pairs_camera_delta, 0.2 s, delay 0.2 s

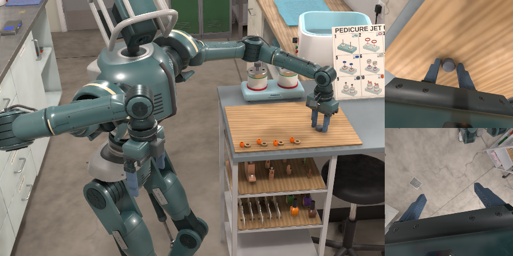R -108 119 1230, 4 85 53, 46 -48 74, 110. L 475 -6 1893, 3 85 53, -65 -38 65, 39. Base. Camera 1040, -4 -85 -53

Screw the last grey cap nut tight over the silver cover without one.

L: position x=+0 y=+0 z=+0 rotation rx=-0.1 ry=+0.1 rz=-0.1 grip=-20 | base forward=+0 left=+0 turn_left=+0.0
